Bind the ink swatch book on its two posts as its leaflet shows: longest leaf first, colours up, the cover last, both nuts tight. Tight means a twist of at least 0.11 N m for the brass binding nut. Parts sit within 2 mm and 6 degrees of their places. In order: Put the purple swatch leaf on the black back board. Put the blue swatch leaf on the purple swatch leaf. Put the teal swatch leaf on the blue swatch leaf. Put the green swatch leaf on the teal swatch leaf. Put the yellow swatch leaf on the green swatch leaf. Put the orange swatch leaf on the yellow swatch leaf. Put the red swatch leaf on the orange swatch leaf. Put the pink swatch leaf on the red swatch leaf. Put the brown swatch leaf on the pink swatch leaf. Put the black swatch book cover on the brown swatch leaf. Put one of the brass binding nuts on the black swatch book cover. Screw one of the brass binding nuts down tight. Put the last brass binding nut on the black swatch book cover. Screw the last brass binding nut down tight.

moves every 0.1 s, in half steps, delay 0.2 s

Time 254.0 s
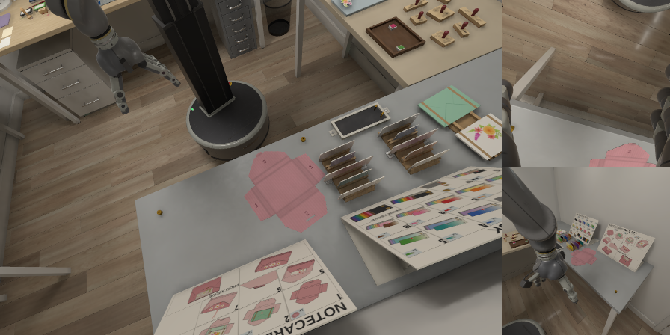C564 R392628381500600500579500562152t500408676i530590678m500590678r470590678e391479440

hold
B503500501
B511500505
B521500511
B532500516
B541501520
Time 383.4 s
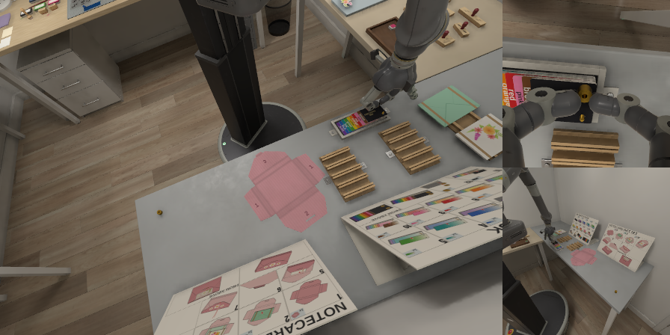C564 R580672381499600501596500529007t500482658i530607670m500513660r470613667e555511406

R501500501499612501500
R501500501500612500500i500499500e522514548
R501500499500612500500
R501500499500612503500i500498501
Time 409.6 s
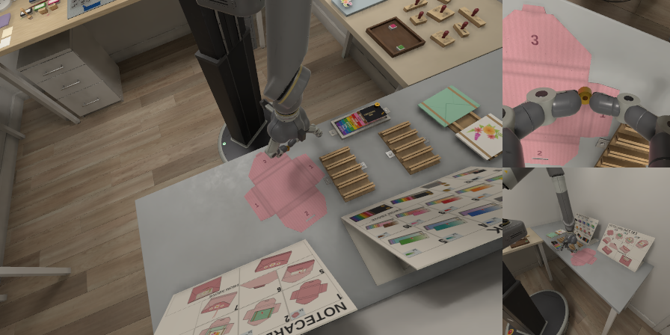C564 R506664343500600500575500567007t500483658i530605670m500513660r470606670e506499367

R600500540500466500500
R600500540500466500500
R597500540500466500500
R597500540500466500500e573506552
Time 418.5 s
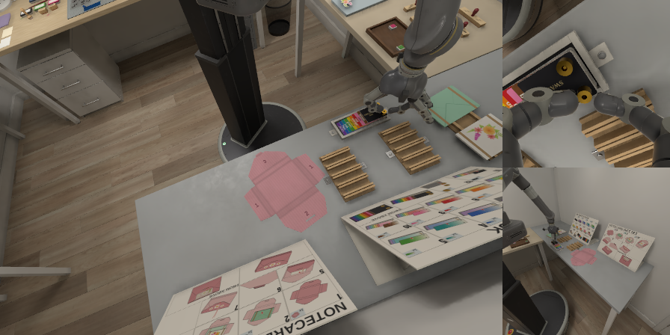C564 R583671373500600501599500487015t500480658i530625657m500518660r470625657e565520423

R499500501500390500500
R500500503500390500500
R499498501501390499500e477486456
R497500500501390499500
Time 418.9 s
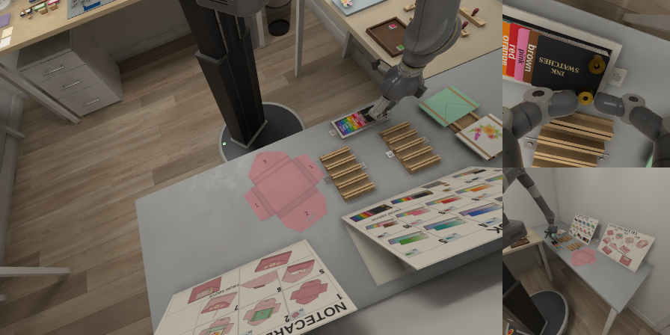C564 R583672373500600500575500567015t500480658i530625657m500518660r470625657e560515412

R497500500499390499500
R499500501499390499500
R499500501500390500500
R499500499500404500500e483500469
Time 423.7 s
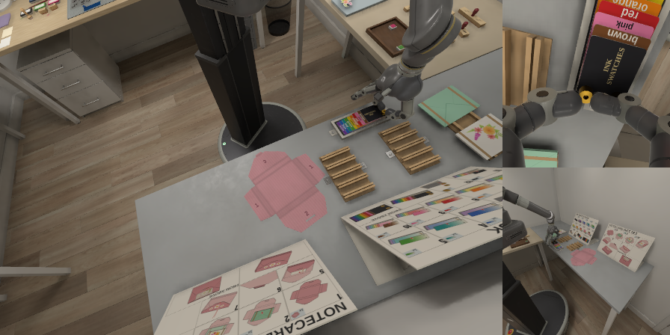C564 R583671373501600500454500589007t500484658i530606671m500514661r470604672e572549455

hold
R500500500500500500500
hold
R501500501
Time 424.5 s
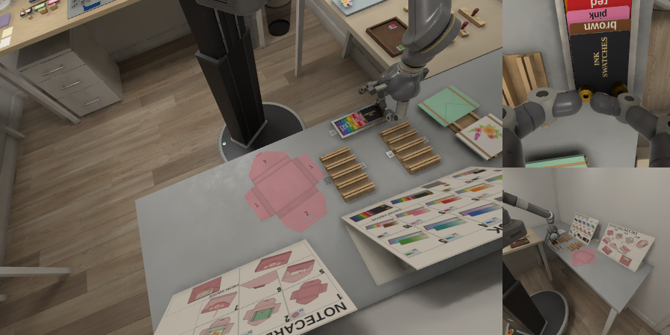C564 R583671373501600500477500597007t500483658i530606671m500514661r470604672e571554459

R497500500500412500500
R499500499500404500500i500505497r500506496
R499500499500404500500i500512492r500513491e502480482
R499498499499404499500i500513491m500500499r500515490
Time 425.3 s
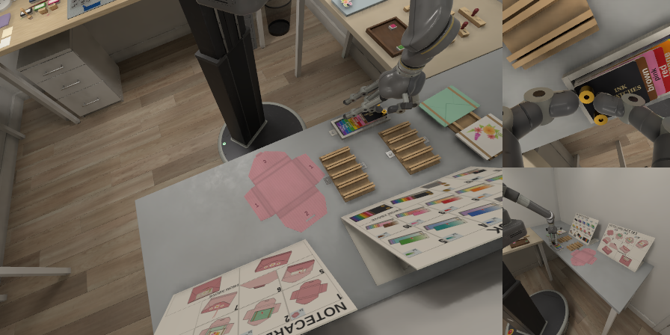C564 R583672373501600500400501506014t500480658i530618663m500517660r470620661e572544452

R497500500500400500500i500505496r500502498e495456457
R497500500501400499500e484416418
R500498497501398499500e477414402
R504496496499394499500i500502498r500501500
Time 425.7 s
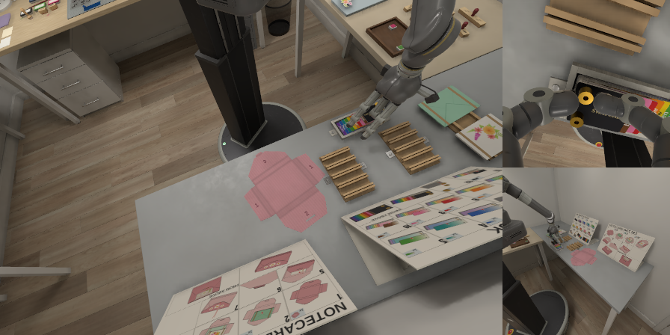C564 R582672373500600501424501435014t500480658i530624658m500517660r470624657e571537445

R503498500499390499500
R503500503500388500500
R501498499500386500500
R500500497500386500500
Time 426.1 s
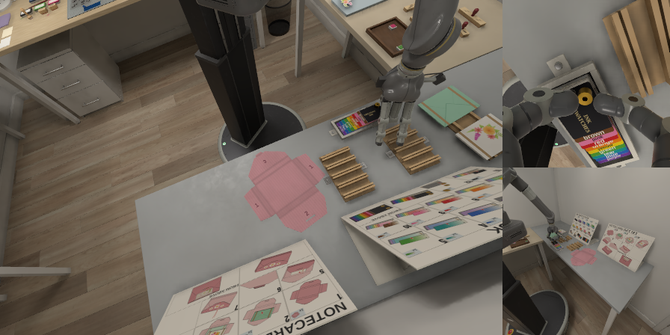C564 R583672373501600501508501400014t500480658i530623659m500517660r470625656e566521425

R501500501500388500500
R501500501500386500500
R500500500500386500500t500500499e479484459
R499500501500386500500
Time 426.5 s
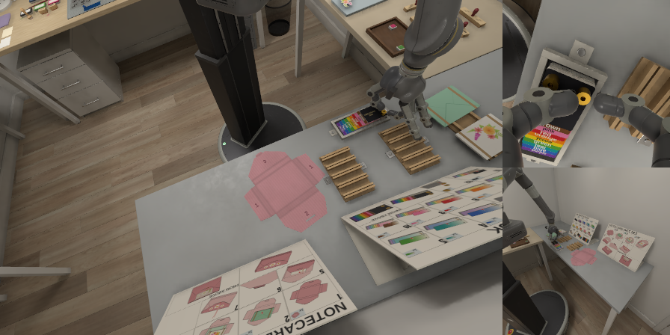C564 R584672373500600501582500443014t500480658i530623659m500517660r470625657e561516414

R500498503500386500500
R500498503501388499500
R499500501501388499500
R499500501500386500500
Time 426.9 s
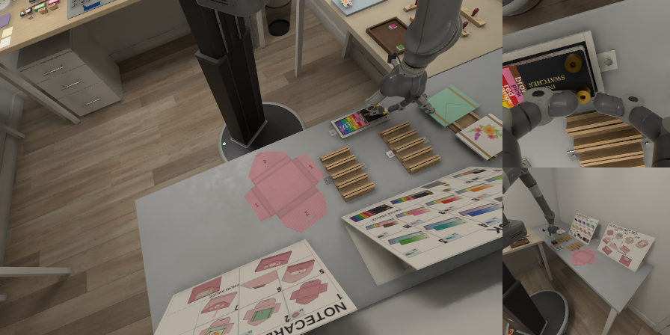C564 R584671373500600501596500528014t500480658i530623659m500517660r470625657e556513404

R499500501500386500500e482496470
R499500501499388499500
R499500501499388499500
R497500500500386500500
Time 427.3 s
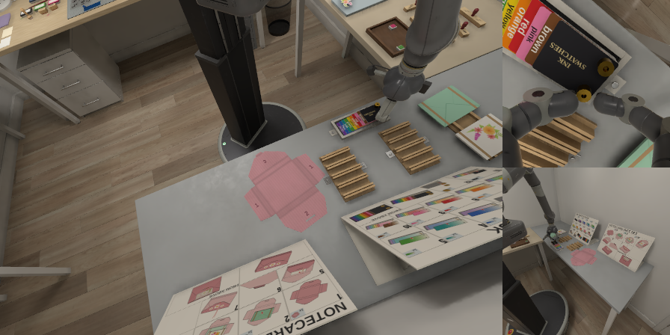C564 R583672373500600500540500592014t500480658i530623659m500517660r470625657e551512397

R499500499500386500500
R499500499501388499500
R497500500501422499500e485500479
R497500500500470500500
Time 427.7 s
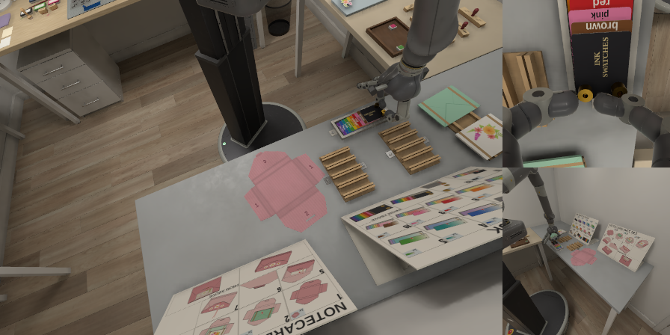C564 R583671373500600500464500593014t500480658i530623659m500517660r470625657e547512391

R501500501
hold
Rt500501500i500502498m500499500
Rt500505500m500495500
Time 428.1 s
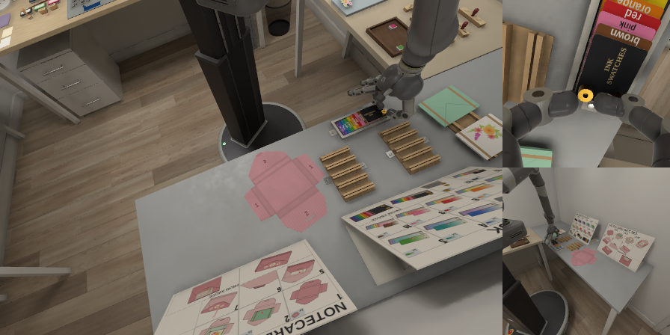C564 R583671373500600500442500581014t500480658i530623659m500517660r470625657e546512388

R501502501500504500500
R501504501500506500500m500495500
R500502500500504500500t500499500m500499500
R499500501500506500500t500501499i500500499m500496498r500498502
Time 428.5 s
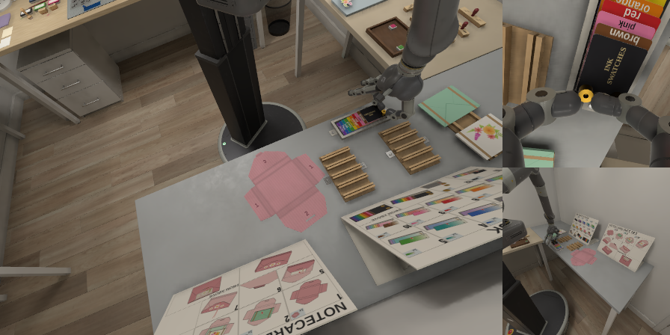C564 R583672373500600500444500583009t500483658i530622659m500515660r470625657e546512389

R500500500500512500500i500497503m500496497r500494505
R500500500500544500500t500503498i500495504m500495497r500492507
R501500501500586500500i500496503r500492506
R503500500500608500500i500496503m500496498r500493505
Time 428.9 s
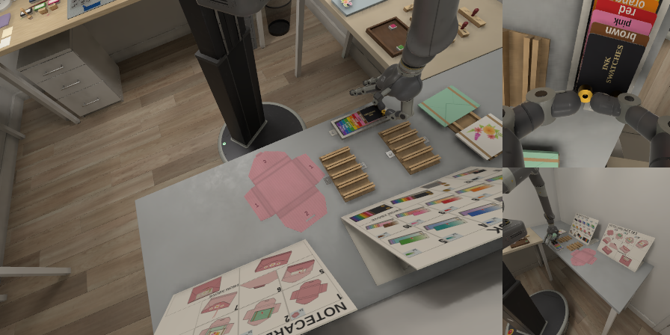C564 R583672373500600500452500588008t500482658i530619662m500514660r470621660e546512389

R503500500500612500500i500495504r500495504
R503500500501612501500i500494504r500493505
R503500500501614501500i500497502r500494504
R503500500500612500500r500499501
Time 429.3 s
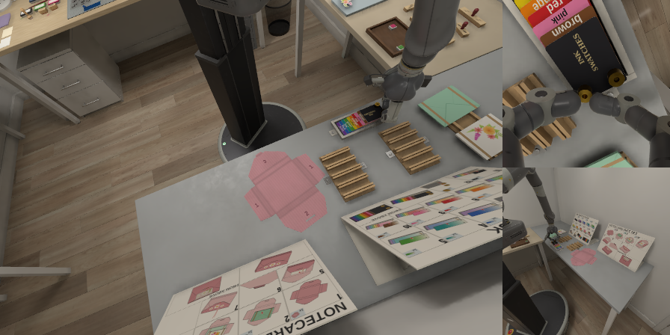C564 R583672373500600500542499591008t500482658i530613667m500513660r470613667e551512396

R503500500499612501500i500498501m500497499r500499500e526506544
R503500500501612501500
R503500500501612501500i500497502r500501499e525510546
R500500500500612500500i500496502
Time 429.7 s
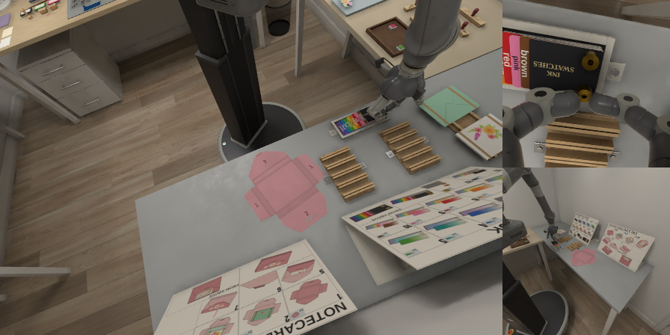C564 R584672373500600500593500537008t500482658i530610669m500513660r470610669e555513402

R501500501500612500500
R500502500501612501500
R500502500501612501500i500498501e526522553
R501500499499614501500
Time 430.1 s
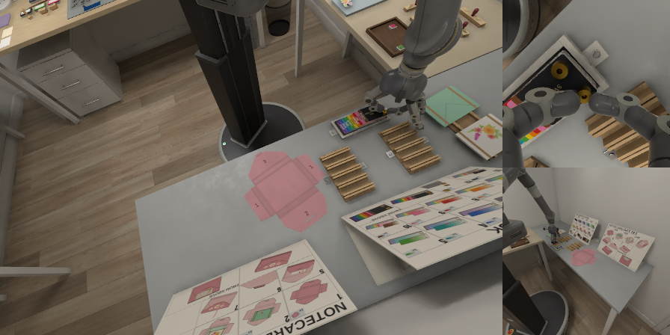C564 R583672373500600501588500452008t500482658i530605671m500513660r470608670e560515411

R500500500499612501500
R500500500500612500500
R497502500501614501500
R497500500501612501500
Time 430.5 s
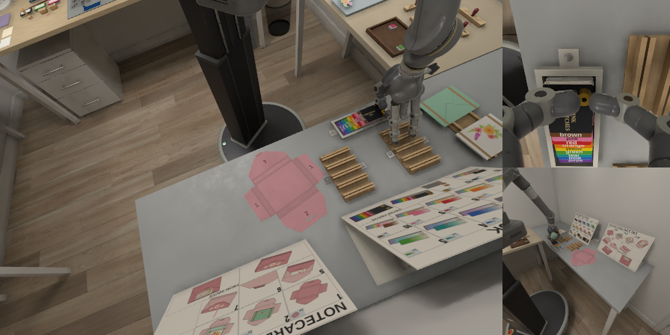C564 R583672373500600501520501402008t500482658i530604672m500513660r470608670e565520423

R499500501499608501500e515532550
R499502501499606501500
R499500501500604500500
R499500501500602500500e512542550
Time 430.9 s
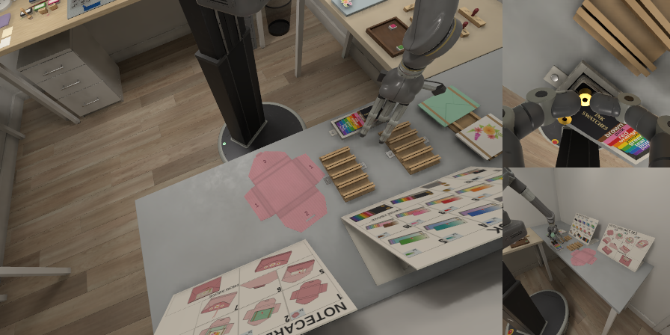C564 R583672373500600501439501421008t500483658i530604672m500514660r470608670e568526433

R500502503500602500500
R501502504500602500500
R501500504500600500500e504530533
R501500501501598501500
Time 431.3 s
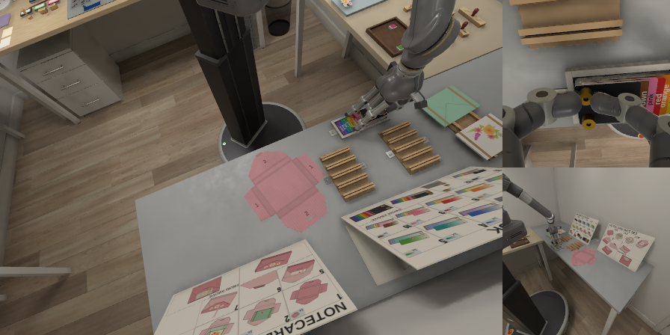C564 R583672373501600500401501488008t500484657i530604672m500514661r470608670e571534443

R503500503501598501500
R503500503500598500500m500495497
R501502501500598500500e501532530
R501502501501598501500e501546533
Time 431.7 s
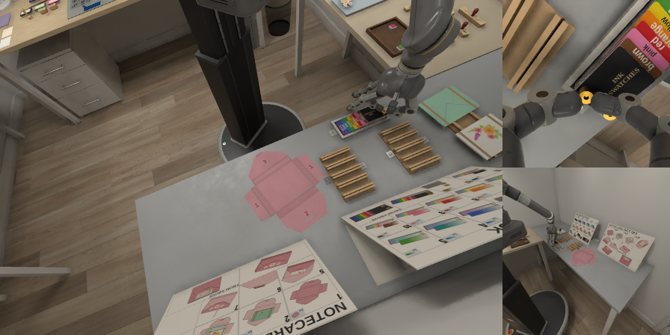C564 R583672373501600501420500560008t500484657i530604672m500514661r470608670e571541449

R503500500501582501500
R503500500499544501500
hold
R500500500500500500500
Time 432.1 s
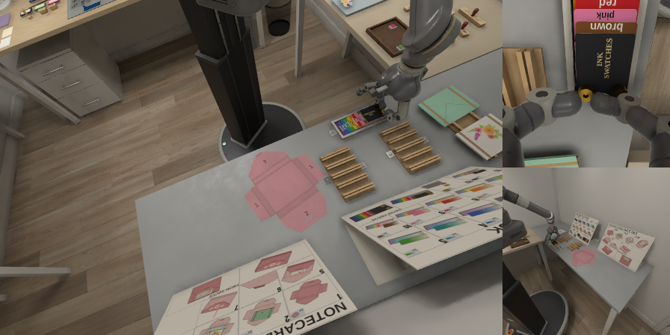C564 R583672374500600500473500596008t500483657i530604672m500514660r470608670e572548455

hold
R500500500500498500500t500501500m500497499r500503498
R500500500500494500500t500501500m500499500r500501500
R500500500500476500500t500499500m500501500e500500500
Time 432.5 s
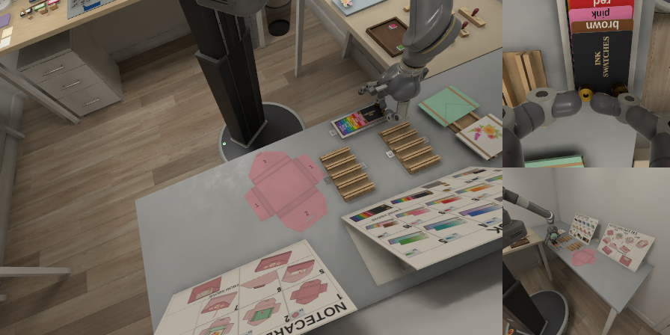C564 R583672374500600500474500597008t500483657i530604672m500514660r470608670e572549455

R499500499500442500500t500497500m500503500
R499500499500414500500r500499501
R499500499500404500500t500498500r500497502
R497500497499404499500i500510494m500502500r500508495e499472482
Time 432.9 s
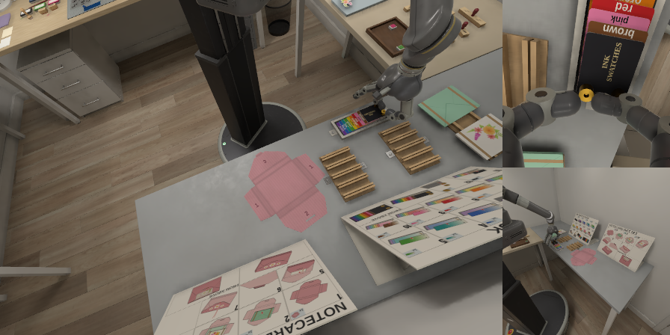C564 R583672374500600500446500584011t500482658i530604672m500516660r470609670e572548455

R499500499500402497500i500514490m500501500r500511492
R497500500500402500500i500515489
R500498497500402500500i500512491r500510492e499478479
R499500499500402500500r500507494e495458455
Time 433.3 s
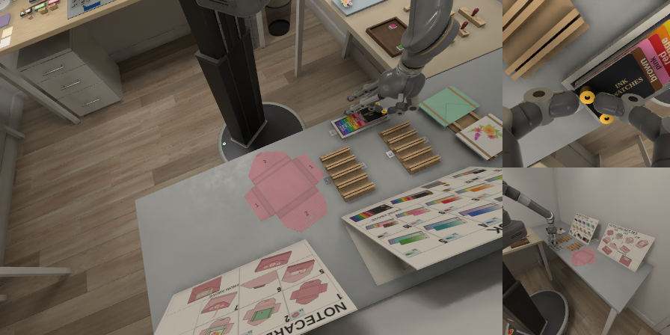C564 R583672373501600500403501524014t500481657i530614665m500517660r470616665e571541449

R499500499500400500500i500504497e486428422
R501498496499396499500i500501499
R503498497500394500500
R501498501500392500500i500501499r500501499
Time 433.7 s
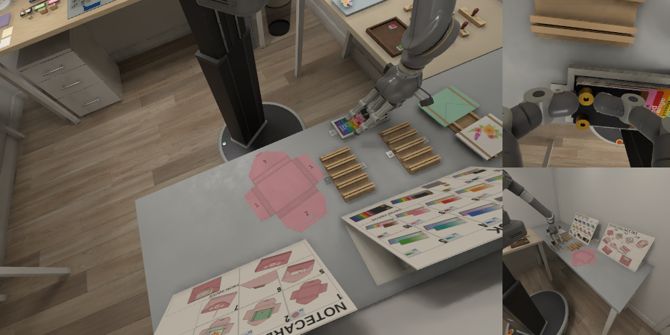C564 R583672373501600501413501450014t500480657i530624658m500517660r470624658e570531439

R501500501500390500500
R500500497500388500500
R501498499501390499500
R501498501501390499500
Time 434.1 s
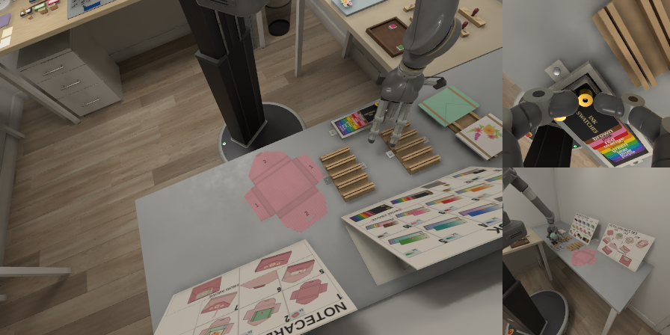C564 R583672372500600500491501400014t500480657i530624657m500517660r470623658e566521425

R500500500500388500500
R500500500500388500500
R501500501500390500500r500502498
R501500501500390500500e481488460
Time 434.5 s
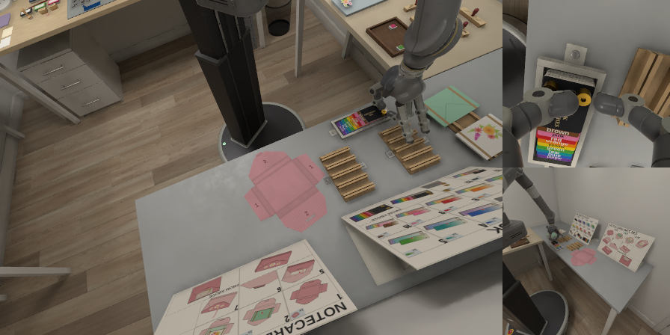C564 R584672373500600501562501421014t500480658i530625657m500517660r470623658e562517416

R500500500500390500500
R500500500500390500500t500501500
R500500500501390499500
R500498503501390499500e481492466
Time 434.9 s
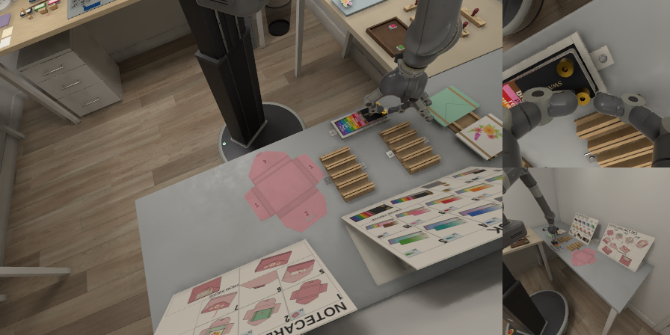C564 R584672373500600500600500496015t500479658i530625657m500517660r470623659e557514407

R499498501499390499500
R500500503499390499500
R499502501500390500500
R497500500500390500500
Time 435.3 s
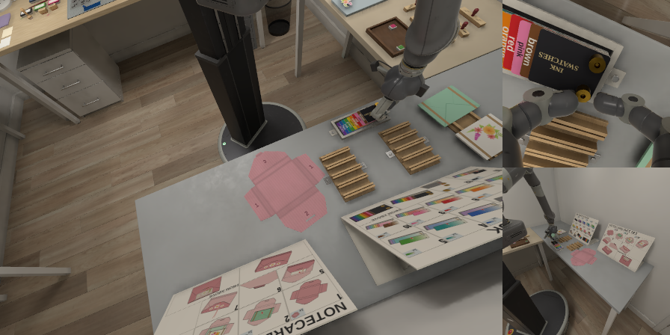C564 R584672373500600500561500580014t500480658i530625657m500517660r470623659e552512397

R497500500500390500500
R499500501500390500500
R497500500500400500500e481502471
R499500499501442499500
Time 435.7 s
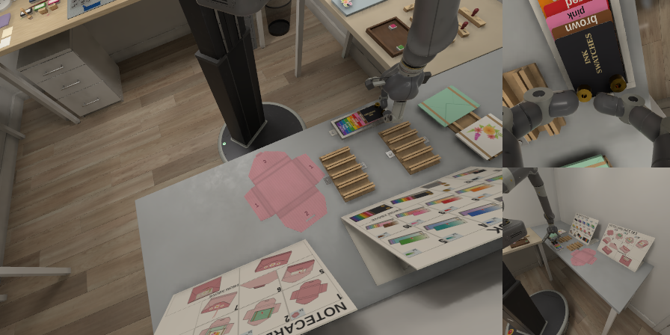C564 R583672374500600500490500599014t500480658i530625657m500517660r470623659e548512391

R500500500501484499500
hold
hold
Rt500505500m500495500r500502498
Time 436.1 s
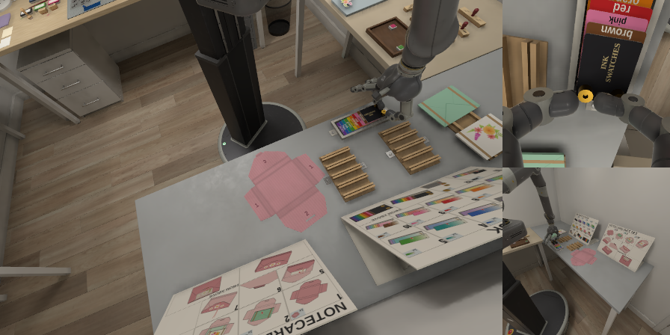C564 R583672373501600500454500589014t500480658i530625657m500517660r470623659e545513386

R500500500500504500500
R499502501500506500500m500495500
R499502501500506500500t500499499m500499499
R499500501500508500500t500501498i500498502m500496497r500501499
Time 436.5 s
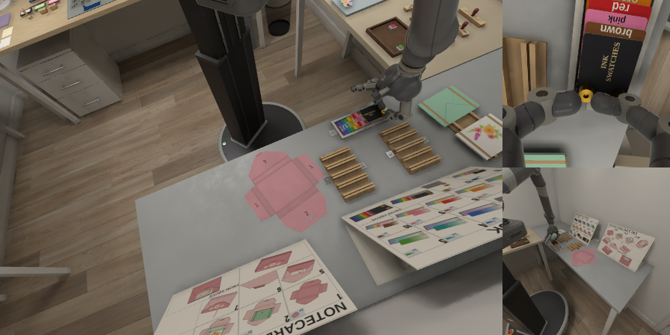C564 R583672373501600500456500590008t500483658i530625657m500515661r470622659e545513387

R500500500500518500500t500502498i500493506m500495497r500498502
R501500499500554500500r500495504
R501500499500592500500i500493506r500494504
R503500500500608503500i500493505r500495504e526500539
